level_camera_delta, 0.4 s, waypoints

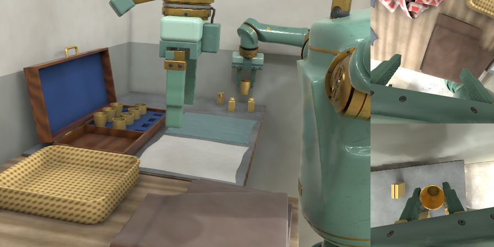R 243 324 1591, 4 96 29, 99 0 -14, 38. L 3 152 574, 0 100 0, 14 0 99, 110. Base. Camera 411, 2 29 96, 100 -5 0

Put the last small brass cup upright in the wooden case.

R455470480501490499493 L500500500 B500500500
